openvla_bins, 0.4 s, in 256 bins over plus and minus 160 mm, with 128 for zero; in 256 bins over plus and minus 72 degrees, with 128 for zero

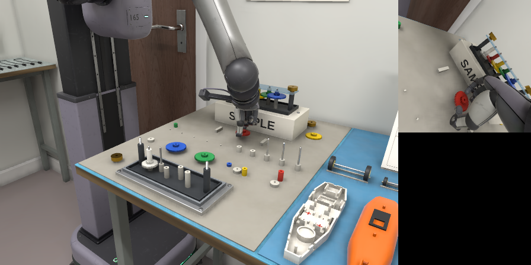R 113 3 810, 0 92 40, 37 -37 85, 19, tips 14 17 91, 14 60 92, 6 37 57, -8 34 51. Base. Camera 342, 0 -92 -40

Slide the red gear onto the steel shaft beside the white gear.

128 127 128 128 128 128 46 128 127 128 128 128 128 128 128 128 128 129 127 128 128 128
